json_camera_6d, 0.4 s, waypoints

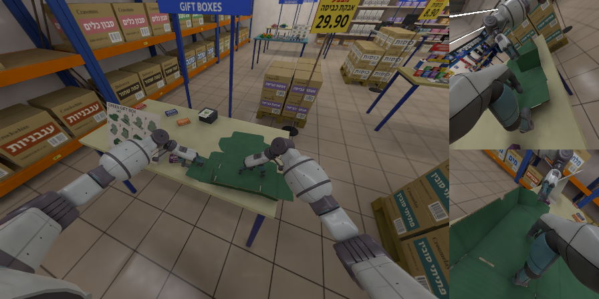R 149 140 848, 0 70 72, -98 -14 13, 70, tips 20 -5 153, 20 118 154, 9 54 92. L -179 97 879, 17 62 76, -98 4 19, 27, tips 25 -25 134, 25 -89 135, 9 -54 93. Base. Head 8 45. Camera 1498, 0 -71 -71
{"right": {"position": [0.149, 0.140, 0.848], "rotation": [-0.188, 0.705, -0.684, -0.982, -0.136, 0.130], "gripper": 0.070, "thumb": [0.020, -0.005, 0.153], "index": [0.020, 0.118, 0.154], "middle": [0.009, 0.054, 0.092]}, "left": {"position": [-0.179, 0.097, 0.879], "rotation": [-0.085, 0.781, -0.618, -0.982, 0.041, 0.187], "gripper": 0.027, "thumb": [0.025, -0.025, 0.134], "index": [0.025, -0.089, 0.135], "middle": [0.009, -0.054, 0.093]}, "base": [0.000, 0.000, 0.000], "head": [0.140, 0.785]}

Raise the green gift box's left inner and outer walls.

{"right": {"position": [0.150, 0.152, 0.858], "rotation": [-0.189, 0.698, -0.690, -0.982, -0.131, 0.135], "gripper": 0.056, "thumb": [0.022, -0.001, 0.153], "index": [0.021, 0.116, 0.155], "middle": [0.009, 0.054, 0.091]}, "left": {"position": [-0.159, 0.085, 0.861], "rotation": [-0.082, 0.775, -0.626, -0.956, 0.116, 0.268], "gripper": 0.008, "thumb": [0.025, -0.034, 0.131], "index": [0.024, -0.090, 0.135], "middle": [0.009, -0.054, 0.093]}, "base": [0.001, 0.000, 0.000], "head": [0.147, 0.789]}
